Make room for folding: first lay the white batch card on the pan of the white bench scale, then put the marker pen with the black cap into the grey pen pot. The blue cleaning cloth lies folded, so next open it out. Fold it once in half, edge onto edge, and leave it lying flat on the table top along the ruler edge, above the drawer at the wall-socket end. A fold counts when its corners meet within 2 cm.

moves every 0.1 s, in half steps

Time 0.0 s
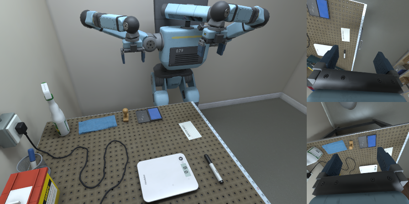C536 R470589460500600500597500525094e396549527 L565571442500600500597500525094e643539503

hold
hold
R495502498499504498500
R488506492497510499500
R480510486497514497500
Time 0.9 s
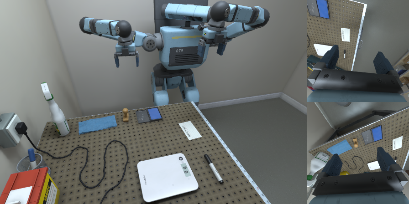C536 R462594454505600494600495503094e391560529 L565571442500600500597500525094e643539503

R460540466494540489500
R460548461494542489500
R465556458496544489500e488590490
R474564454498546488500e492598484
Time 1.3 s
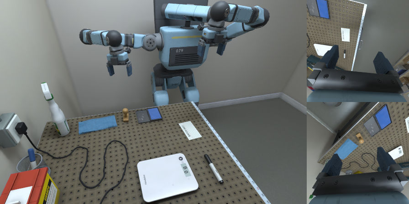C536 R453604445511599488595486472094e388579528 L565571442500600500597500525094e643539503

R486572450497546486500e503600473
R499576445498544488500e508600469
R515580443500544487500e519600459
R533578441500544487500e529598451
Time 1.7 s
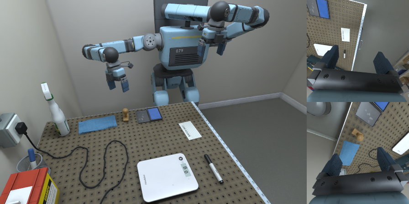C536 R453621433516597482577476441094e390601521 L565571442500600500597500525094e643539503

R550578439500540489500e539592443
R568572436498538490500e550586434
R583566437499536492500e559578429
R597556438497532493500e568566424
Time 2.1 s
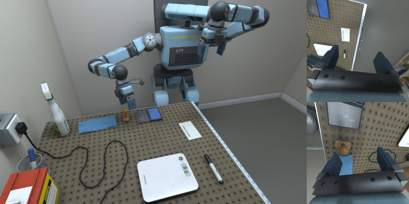C536 R467638420518596478554472421094e401621507 L565571442500600500597500525094e643539503

R611544442496528495500e570554425
R619534447494526496500e578542422
R623522452490524497500e581532425
R625512458489522498500e582522429
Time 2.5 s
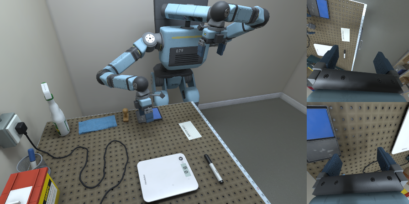C536 R493646408515594471536467413094e418631489 L565571442500600500597500525094e643539503

R625502464489518498500e584514433
R620494468489516498500e580504438
R612488475486514497500e575496444
R604484483484512497500e568492453
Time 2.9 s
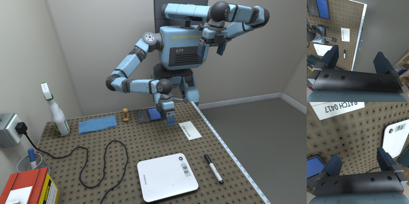C536 R520645400512591460524458412094e436632475 L565571442500600500597500525094e643539503

R591482487487510499500e562490460
R580482492489508498500e555486465
R566484495489506498500e545488473
R552486496491504499500e537490480
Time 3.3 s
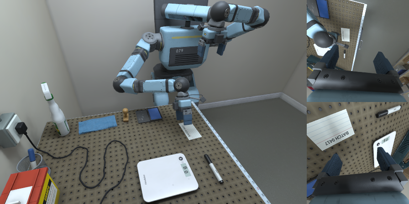C536 R538641398510587451517450415094e449630467 L565571442500600500597500525094e643539503

R538490499494502500500e527492486
R523494500496502500500
hold
hold
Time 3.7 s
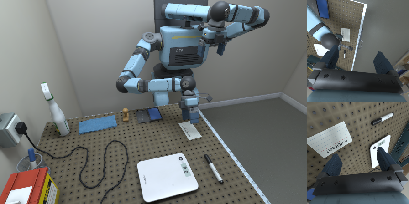C536 R544640398510585448516447417094e453628465 L565571442500600500597500525094e643539503

hold
R500500500
R502506499500500500487
R506522498497500499500
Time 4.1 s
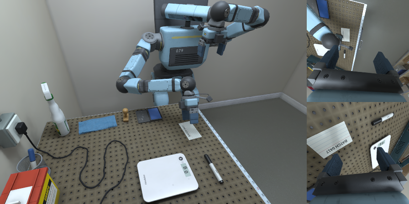C536 R544641398510585448515447417082e453629465 L565571442500600500597500525094e643539503

R509540497496500500475
R511546494496500500500
R511546494496500500488
R511546496
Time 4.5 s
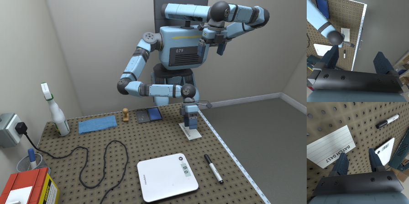C536 R546650397510583445515444418055e454633467 L565571442500600500597500525094e643539503

R509544497497500499496
R506538498497500499500
R504530499
R502522499
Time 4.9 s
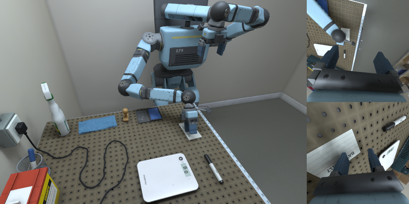C536 R548659396510582444515443419051e455636468 L565571442500600500597500525094e643539503

R500518500
hold
R500508500
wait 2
R510508505500502500500
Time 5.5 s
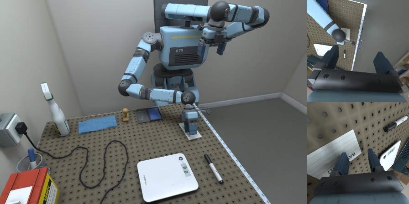C536 R548660396510582444515443419051e455637468 L565571442500600500597500525094e643539503

R521508509500508500500
R528508513500516500500
R531508514500522500500
R531508514500524500500
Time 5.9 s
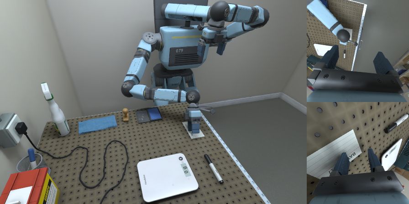C536 R553659399504582443506443418051e461638467 L565571442500600500597500525094e643539503

R533508513500524500500
R533508513500526500500e543500490
R531508514500526500500e537486484
R531508514500526500500e535476480
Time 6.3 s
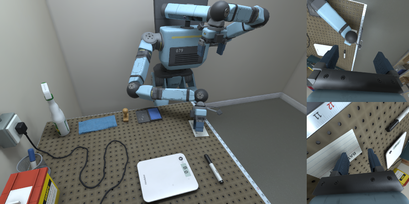C536 R559659402493582443491443419051e470637464 L565571442500600500597500525094e643539503

R531508514500526500500e538476482
R532508516500526500500e539476483
R532508516499526498500e539472483
R532508516500524500500e541474485
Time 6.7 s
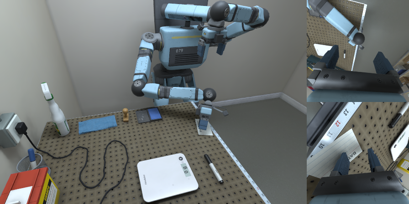C536 R565659406483582445475443422051e478631460 L565571442500600500597500525094e643539503

R531508514500524500500e543478488
R528508513500522500500e540482492
R523508511500518500500e532488494
R513508506e518496497
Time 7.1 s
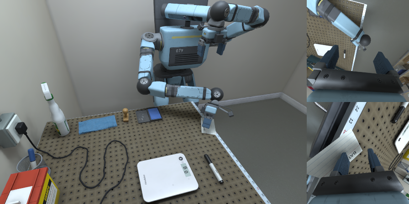C536 R571659409473582449463442427050e486626458 L565571442500600500597500525094e643539503

hold
R502508499499502498500
hold
R502508499500500500500
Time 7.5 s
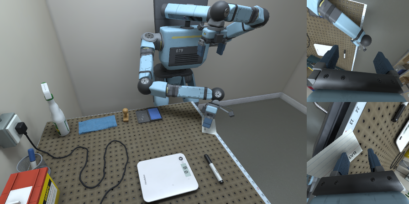C536 R571659409473582449462442428051e487626458 L565571442500600500597500525094e643539503

R504504500
R510488509493498503500e504478492
R518472521484494508500e509452484
R537468542467488514500e525430480
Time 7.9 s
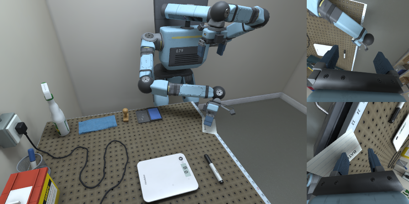C536 R573657411472578444465437431051e488621456 L565571442500600500597500525094e643540503

R552478564453484522500e555418482
R559486574447482524500e579412488
R558492570446482520500e593416497
R544508554453488517500e599432508
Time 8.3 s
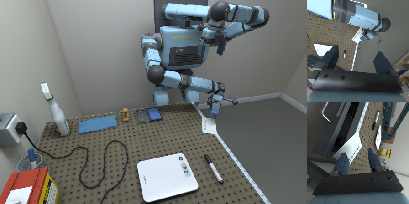C536 R586653426471544415485410458051e504602454 L565571442500600500597500525094e643539503

R526526535463494514500e588452514
R511536519469496509500e572478516
R501538504477498506500e552492515
R495526487489500504500e538484511
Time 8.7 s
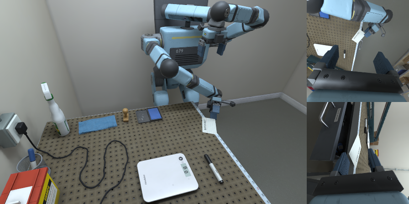C536 R589660431472519406494402482051e520596457 L565571442500600500597500525094e643539503

R492510473496502501500e519474506
R491502469e511472502
R490502467e500480500
R491500469
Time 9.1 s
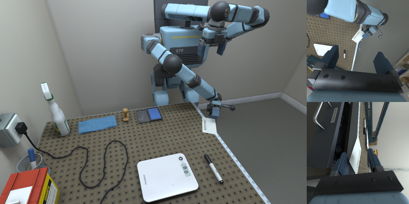C536 R587661424471517406495401484051e523590458 L565571442500600500597500525094e643539503

R490500474501500502460
R494500483500500500460
R498502494500500500460
R500500500500498500461
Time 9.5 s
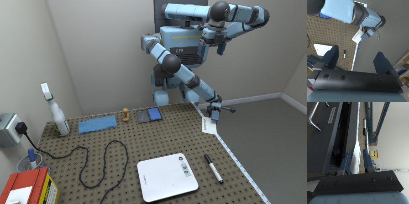C536 R586662421471517406495401484017e522590457 L565571442500600500597500525094e643539503

hold
R500500500
hold
hold
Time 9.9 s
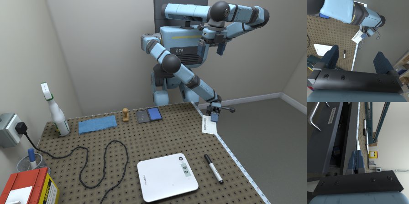C536 R586661421472517406495401484000e522590457 L565571442500600500597500525094e643539503

hold
hold
R499472496507500497500
R497440491514500497500
R485422476518498496500
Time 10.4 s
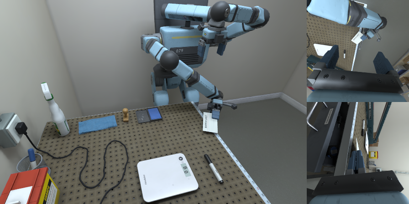C536 R585653419472524407494403477000e518585456 L565571442500600500597500525094e643539503

R468422461519494495500
R451440442517490494500
R437466427515488494500
R428482422514486497500
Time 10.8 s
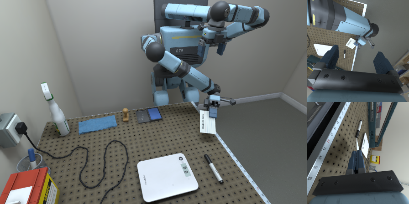C536 R573642405481537409492407464000e500573454 L565571442500600500597500525094e643539503

R428486422512484498500
R428486422510484498500
R428488422510484498500e419484507
R428488422510484498500e427482510
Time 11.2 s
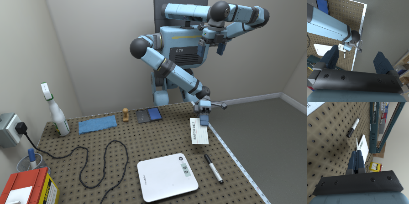C536 R557639388492545411496411455000e480569454 L565571442500600500597500525094e643539503

R429486424511484500500
R427486425511486500500
R426486423511486500500
R428488422513484500500e438518510
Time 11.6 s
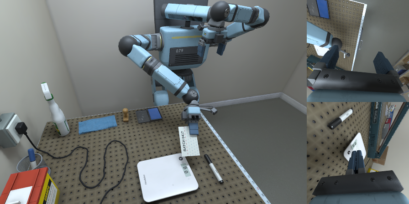C536 R541636370502552415502415448000e465567457 L565571442500600500597500525094e643539503

R429488424513484500500e448520509
R427488425511484500500e457518510
R429488424509486501500e466526506
R427502425509488501500e484522502
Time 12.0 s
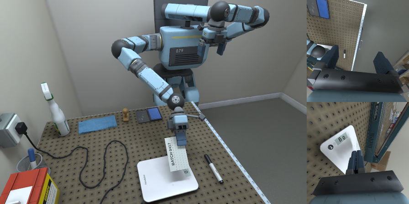C536 R525634353512560421508420441000e455573459 L565571442500600500597500525094e643539503

R430514426507490502500
R444522440503494501500
R461526457
R479516478
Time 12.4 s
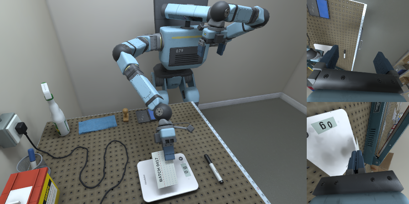C536 R514638341514561422511421440000e456578458 L565571442500600500597500525094e643539503

hold
hold
hold
R502518499
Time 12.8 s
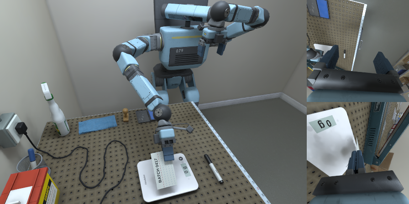C536 R514639341514561422511421440000e457578457 L565571442500600500597500525094e643539503

R501532497
R502532499
R503524501502500499519
R500514504
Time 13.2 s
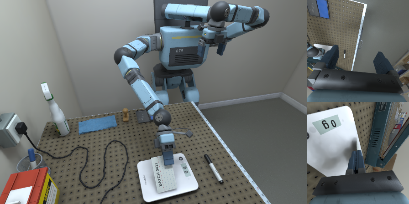C536 R514645341515562423511421439008e458582457 L565571442500600500597500525094e643539503

R498510507500500500528
R495512515
R492516524500500500512
R490518529e476494509
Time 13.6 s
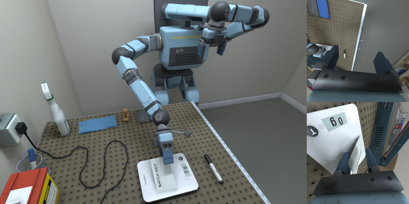C536 R513648345515562423511421439040e455582458 L565571442500600500597500525094e643539503

R490518531500500500511
R491518533
R490516536
R490506536
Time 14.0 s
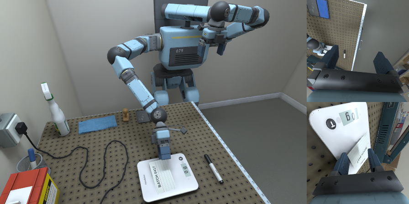C536 R511652353515561422511421440051e448582460 L565571442500600500597500525094e643539503

R492494535
R496490523
hold
hold
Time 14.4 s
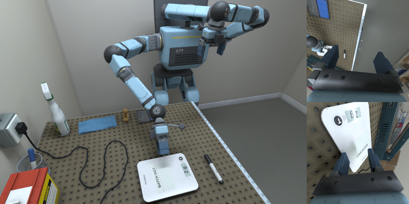C536 R510650357515561422511421440051e443581462 L565571442500600500597500525094e643539503

hold
hold
R515480501505508490500
R530460501512520476500
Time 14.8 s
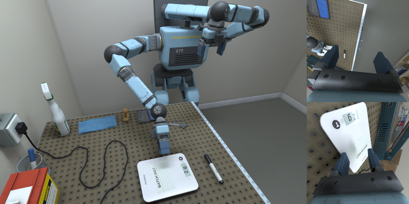C536 R512647357515563424504422437051e444581462 L565571442500600500597500525094e643539503

R544456503517528466500
R555462503519534459500e526490490
R560476501519538459500e539498483
R562490500519540459497e542506482
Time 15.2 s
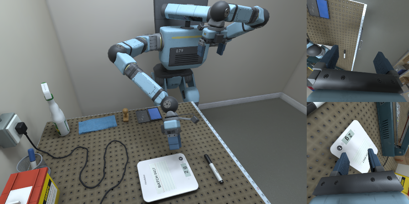C536 R524640357515569429464437431051e450579460 L565571442500600500597500525094e643539503

R563502502520540461500
R563508504520540461500
R565510503520542461500
R565510503520542463497
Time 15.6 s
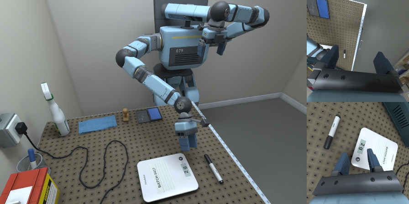C536 R538642358515575436427465441045e460583456 L565571442500600500597500525094e643539503

R565510502519544465500
R565512503520544467500
R570518504520542467500
R572526503517540470500
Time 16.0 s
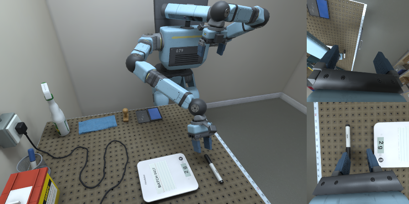C536 R554645359515581443406494466045e473588453 L565571442500600500597500525094e643539503

R558532502511526483500
R540532500504512494500
R520520501
hold
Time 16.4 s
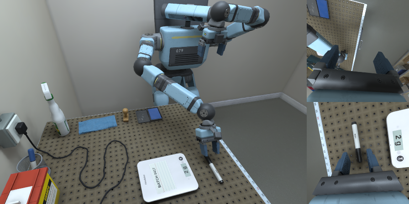C536 R561651359514582445403500475045e483593452 L565571442500600500597500525094e643539503

hold
hold
R500516496
R502532493e513514500
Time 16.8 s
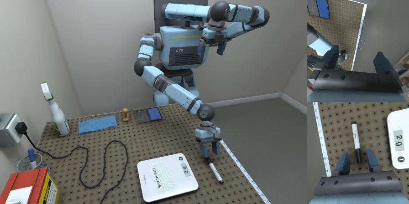C536 R561653359514582445403500475045e484594452 L565571442500600500597500525094e643539503

R500538496e511516500
R499534498e505516502
R499528498e505514502
R500522500e506510500
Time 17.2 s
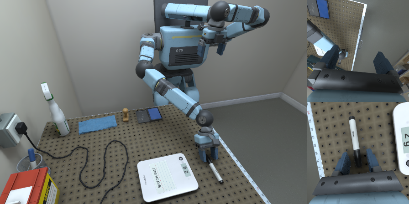C536 R561660358514582444403500475045e486597452 L565571442500600500597500525094e643539503

R501514502
R500504500
hold
R500500500500500500460
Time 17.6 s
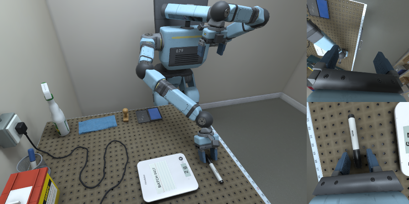C536 R561661358514582444403500475045e486598452 L565571442500600500597500525094e643539503

R500500500500500500460
R500500500500500500460
hold
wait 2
R500500500500500500463
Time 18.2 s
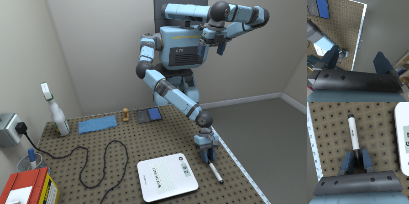C536 R561661358514582444403500475020e486598452 L565571442500600500597500525094e643539503

hold
hold
hold
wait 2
R491474499498496501500
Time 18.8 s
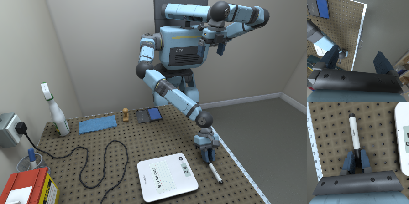C536 R561661358514582444403499474018e486598452 L565571442500600500597500525094e643539503

R478444499496490506500
R461422499493484511500
R451416499492480514500
R435422498491476521500
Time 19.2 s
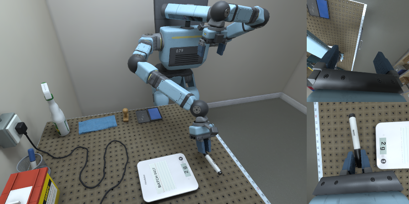C536 R552644358514580442408489462018e476589452 L565571442500600500597500525094e643539503

R424434503489470528500
R412446505488466532500
R406454505488466536500e427454523
R404458506489466538500
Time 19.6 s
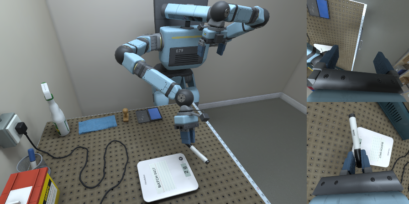C536 R532632359509577437427462443018e460579456 L565571442500600500597500525094e643539503

R404458506491466540500
R404460506491466540500
R402460506492466541500
R402460506494466543500
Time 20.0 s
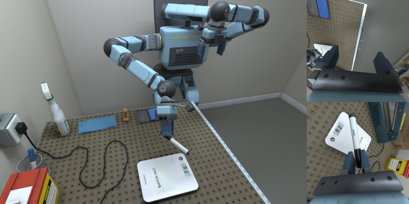C536 R510623360503575434460440431018e444572463 L565571442500600500597500525094e643539503

R403460504494468543500
R402464500494470541500e449478534
R399468499496470542500e451480535
R399470497497470544500e455484534
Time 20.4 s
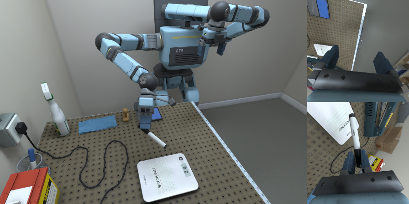C536 R488615360495572431499430428018e432568471 L565571442500600500597500525094e643539503

R399474497498472541500e459488532
R397476493498474541500
R397480491501474542500
R396484490501476542500
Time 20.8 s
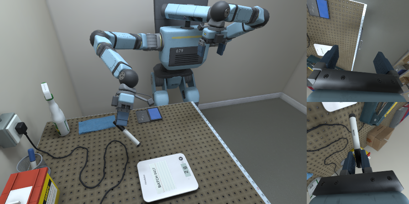C536 R465610359487569428535436432018e423566478 L565571442500600500597500525094e643540503

R397486487500478540500
R396490483502480540500e475514518
R398492483504480539500e480516514
R396496483504480539500
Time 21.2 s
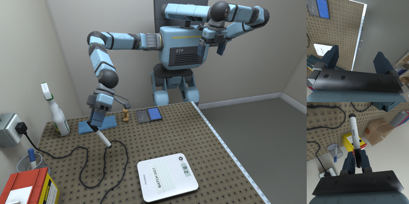C536 R442608355479565427563452439018e417569482 L565571442500600500597500525094e643539503

R397494481505482541500
R397494481506484540500
R399494482508484540500e496516500
R398496483508484540500
